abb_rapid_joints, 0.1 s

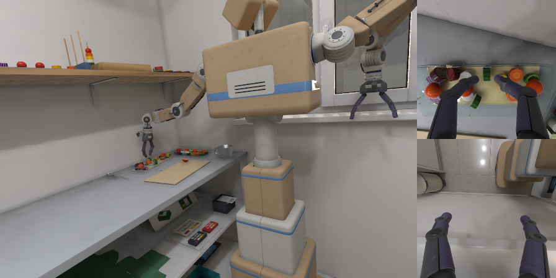R joints -31 129 13 138 -50 6 66, 248 -381 227, 0 0 -100, 0 100 0, 126, tips 0 -74 146, 0 74 147. L joints 5 47 91 42 41 -77 63, -23 803 64, -5 16 -99, 96 26 -1, 27, tips 0 22 146, 0 -22 147. Torso joints 656. Base. Camera -919 -366 381, 79 59 -18, 57 -81 -12
T_ROB_R: MoveAbsJ [-31.1,129.1,13.2,138.4,-50.2,5.5,65.9], vmax, fine, tool0;
T_ROB_R: g_MoveTo 126.1;
T_ROB_R: Set_thumb [0.0,-74.4,146.1];
T_ROB_R: Set_index [0.0,73.6,146.7];
T_ROB_L: MoveAbsJ [5.2,47.2,91.5,42.3,41.3,-76.5,62.6], vmax, fine, tool0;
T_ROB_L: g_MoveTo 27.4;
T_ROB_L: Set_thumb [0.0,22.1,145.9];
T_ROB_L: Set_index [0.0,-21.9,146.8];
Set_torso [656.0];
Set_base [0.0,0.0,0.0];

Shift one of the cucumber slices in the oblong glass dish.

T_ROB_L: MoveAbsJ [5.8,47.5,94.0,38.3,38.0,-71.9,64.2], vmax, fine, tool0;
T_ROB_L: g_MoveTo 22.0;
T_ROB_L: Set_thumb [0.0,20.1,145.4];
T_ROB_L: Set_index [0.0,-18.1,145.3];
Set_base [0.2,0.0,0.0];
